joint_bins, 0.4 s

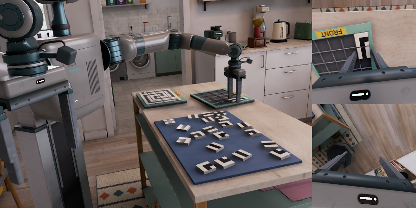R joints -7 114 17 123 -65 85 -143, 397 -450 259, 0 0 -100, 0 -100 0, 128. L joints 97 78 -111 74 -85 78 43, 506 709 33, 0 0 -100, 73 -68 0, 60. Torso joints 658. Base. Camera 817 -776 509, -45 84 -31, 89 45 -7

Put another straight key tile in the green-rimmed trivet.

128 128 128 128 128 128 128 255 133 129 132 132 126 136 127 119 128 128 128 128
